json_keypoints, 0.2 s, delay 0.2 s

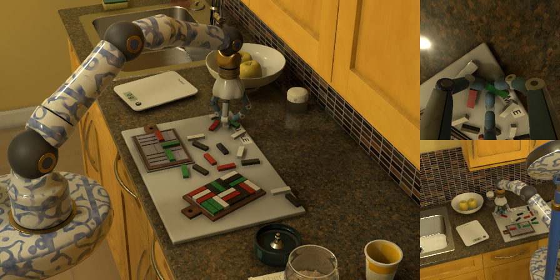R 615 219 17, 0 -1 -100, 48 -88 1, 18, tips 0 -17 133, 15 9 133, -15 8 133. Base. Camera 12 -1372 1056, 27 79 -54, 94 -33 -1
{"arm": {"points": [615.0, 219.5, 136.7, 605.5, 235.3, 16.6, 624.0, 201.8, 16.8], "thumb": [0.0, -16.9, 133.1], "index": [15.2, 8.7, 133.0], "middle": [-14.8, 8.5, 133.0]}, "base": [0.0, 0.0, 0.000]}

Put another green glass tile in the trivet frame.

{"arm": {"points": [615.0, 219.3, 137.0, 607.1, 232.1, 16.9, 622.3, 204.6, 17.1], "thumb": [0.0, -15.2, 131.9], "index": [11.9, 6.5, 131.3], "middle": [-11.1, 6.2, 132.1]}, "base": [0.1, -0.1, 0.000]}
